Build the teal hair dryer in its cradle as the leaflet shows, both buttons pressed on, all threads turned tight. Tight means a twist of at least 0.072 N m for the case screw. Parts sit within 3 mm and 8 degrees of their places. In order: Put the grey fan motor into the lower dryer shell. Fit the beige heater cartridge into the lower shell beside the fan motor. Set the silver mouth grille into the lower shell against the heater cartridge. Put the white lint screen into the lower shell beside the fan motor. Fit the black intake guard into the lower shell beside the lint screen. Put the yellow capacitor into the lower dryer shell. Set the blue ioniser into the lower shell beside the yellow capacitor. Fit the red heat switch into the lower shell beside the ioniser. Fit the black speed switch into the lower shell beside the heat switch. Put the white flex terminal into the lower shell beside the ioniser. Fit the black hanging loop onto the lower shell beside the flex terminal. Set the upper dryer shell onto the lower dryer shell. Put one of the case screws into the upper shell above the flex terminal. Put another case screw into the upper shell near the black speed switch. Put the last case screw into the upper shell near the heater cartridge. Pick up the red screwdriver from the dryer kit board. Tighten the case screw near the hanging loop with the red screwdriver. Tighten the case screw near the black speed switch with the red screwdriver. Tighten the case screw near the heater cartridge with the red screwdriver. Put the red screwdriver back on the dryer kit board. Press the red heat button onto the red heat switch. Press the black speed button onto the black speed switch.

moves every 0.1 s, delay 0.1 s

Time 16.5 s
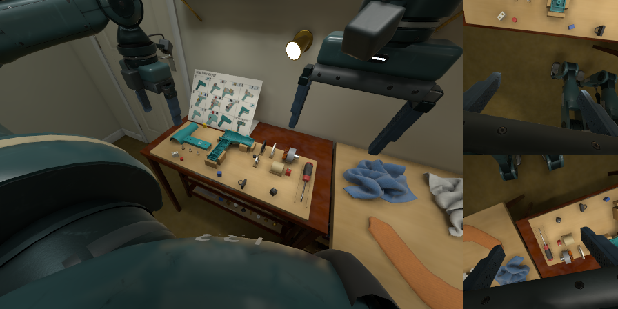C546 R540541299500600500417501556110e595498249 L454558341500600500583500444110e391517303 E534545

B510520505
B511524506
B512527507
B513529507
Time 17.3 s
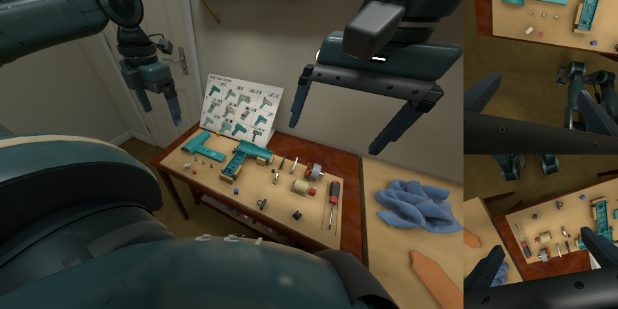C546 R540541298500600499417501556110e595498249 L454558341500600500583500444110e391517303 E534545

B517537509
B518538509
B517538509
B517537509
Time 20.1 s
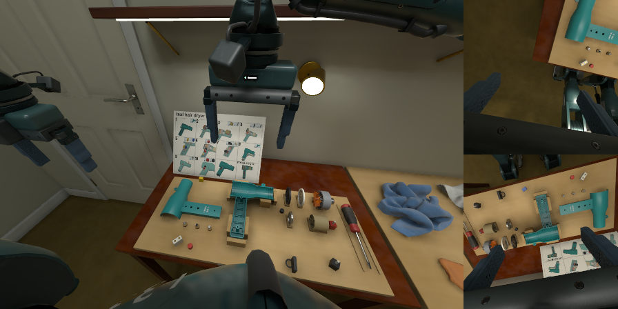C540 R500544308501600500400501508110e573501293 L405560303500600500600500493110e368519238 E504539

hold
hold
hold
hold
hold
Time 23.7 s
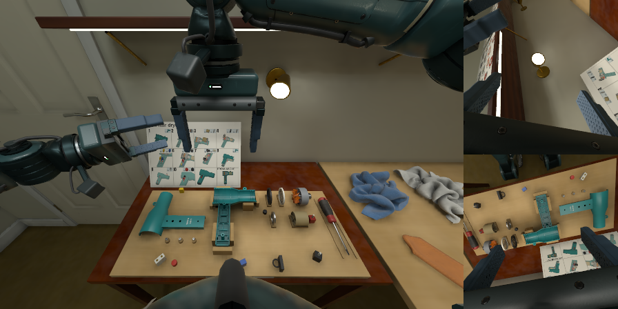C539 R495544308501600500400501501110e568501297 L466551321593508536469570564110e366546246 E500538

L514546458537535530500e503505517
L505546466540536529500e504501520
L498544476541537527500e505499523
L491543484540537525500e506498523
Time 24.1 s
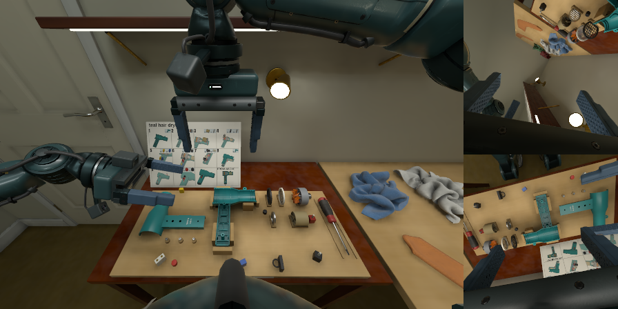C539 R495544308501600500400501501110e568501297 L471569305593536501492519598110e367547251 E500538

L484540490536536524500e506498520
L478536497532535523500e506497519
L475532503529533523500e506497517
L472527507525532522500e506496516
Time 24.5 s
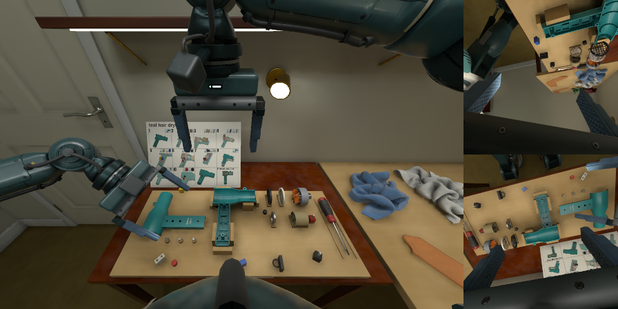C539 R495544308501600500400501501110e568501297 L463588301565574484555469578110e370546262 E500538

L471522510521530521500e506494515
L471517512518527520500e506493514
L473511514515524519500e505493512
L475507514512521518500e505493512
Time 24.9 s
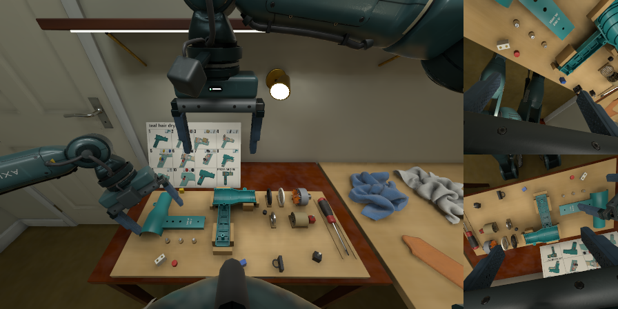C539 R495545308501600500400501501110e568501297 L452597305536592487587472540110e372544266 E500538

L477504513510518516500e505493509
L480502512508515514500
L484500510506512511500
L488499508504509509500
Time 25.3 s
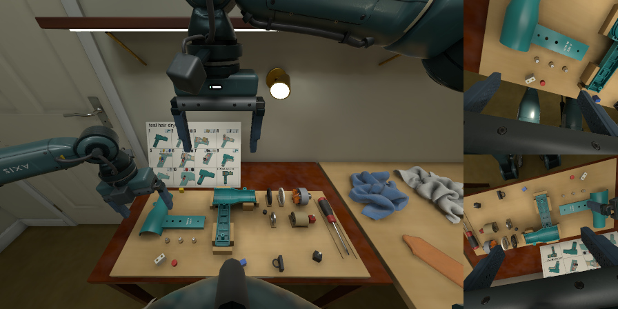C539 R495544308501600500400501501110e568501297 L441599311508600497599492507110e374541271 E500538

L492499506502506506500
L495500503501503503500
L498500501501501501500
hold
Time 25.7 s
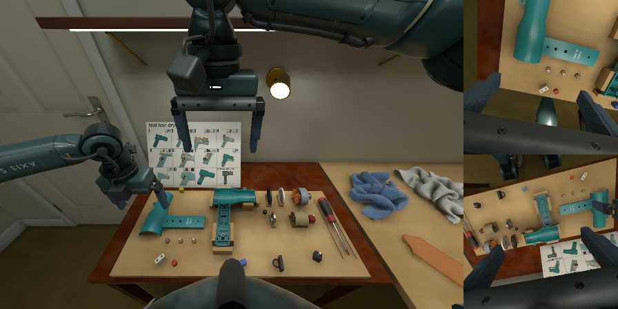C539 R495544308501600500400501501110e568501297 L438598314501600500600499499110e375541272 E500538

hold
hold
hold
R507506503500504500460
R516514508500509500460
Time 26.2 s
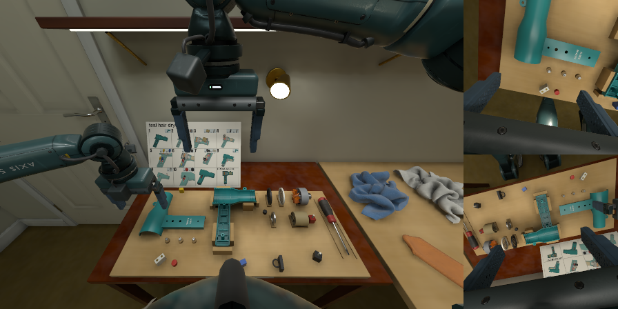C539 R495544308501600500400501502110e568501297 L438598314500600500600500499110e375541272 E500538

R527522513500514500460
R535528516500518500460
R538532518500520500460
R539533518500521500460e534514494
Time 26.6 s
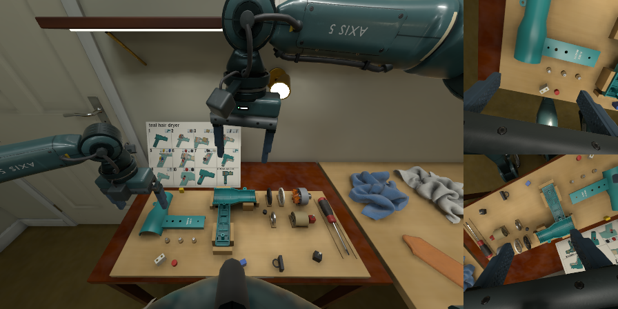C539 R510557315501600500404501529072e583508297 L438598313500600500600500499110e375541272 E500538

R539532518500521500465
R539532518500521500500
R539533519500521500500
R538532519500521500500
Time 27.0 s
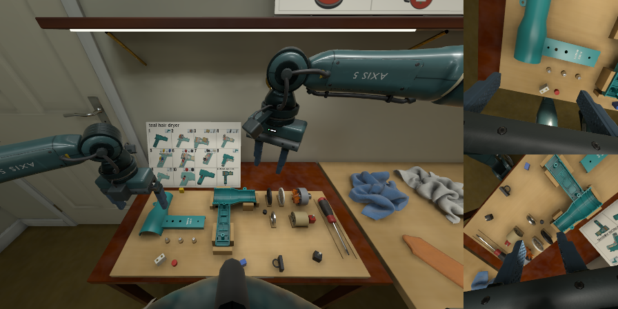C539 R525570322500600500416500554041e593513294 L438598313500600500600500499110e375541272 E500538

R539532518500521499500
R539532518500521499500e522514489
R539532519500521500500
R539532519501521500500
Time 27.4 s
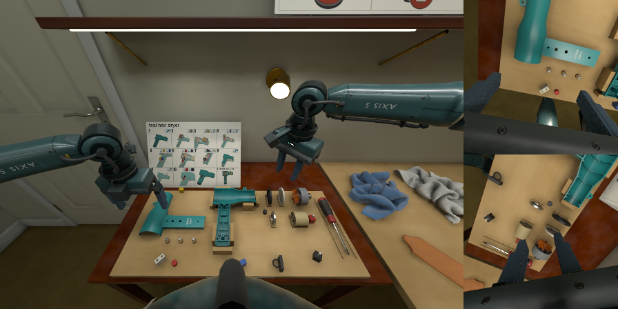C539 R542584330500600499438501578037e604521290 L438598313500600500600500499110e375541272 E500538

R539532518501521500500
R539532518500521500500
R539532518500521500500
R538533518500521499500
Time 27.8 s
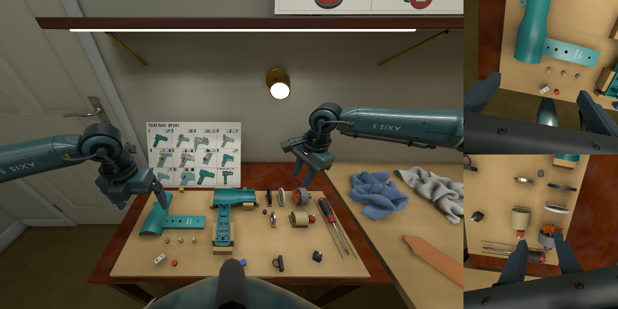C539 R562600338500600499470501595037e612530285 L438598313500600500600500499110e375541272 E500538

R538532518500520499500e505512497
R535531516500519500500e503512499
R525526512501515500500e502510499
R514522507501509500500
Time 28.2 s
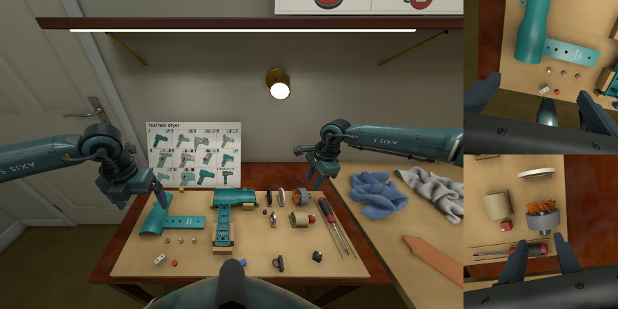C539 R575612345500600499495501600037e614535284 L438598313500600500600500499110e375541272 E500538

R505516503501504500500
R502512501
R500506500
hold
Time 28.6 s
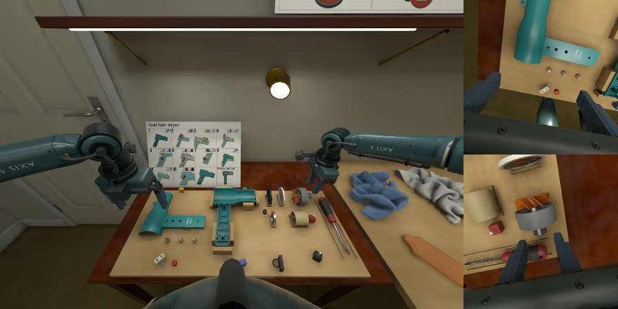C539 R578619346500600500501500600037e613538285 L438598313500600500600500499110e375540272 E500538

R499500500500500500500
hold
R500501500
R500506499
R500512498
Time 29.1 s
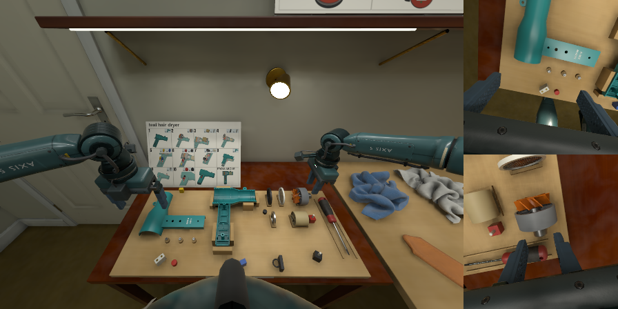C539 R578620346500600500501500600037e613538285 L438598313500600500600500499110e375540272 E500538

R500517499
R500519500
R500519500
R500517500
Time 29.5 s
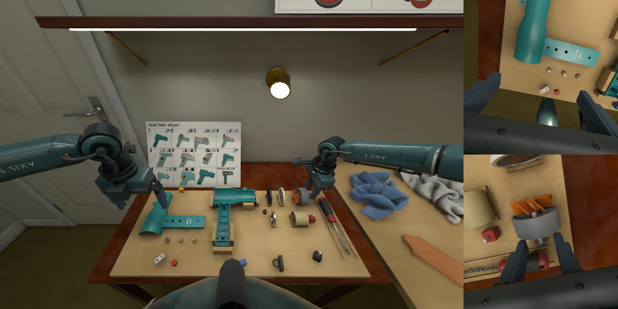C539 R578627345500600499501501600037e613541286 L438598313500600500600500499110e375540272 E500538

R500512500
R500509500
hold
hold
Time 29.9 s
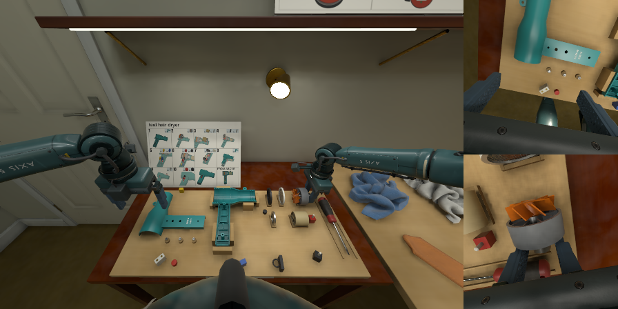C539 R578632345500600499501501600037e612543287 L438598313500600500600500499110e375540272 E500538

hold
R500500500500500500463
hold
hold
hold
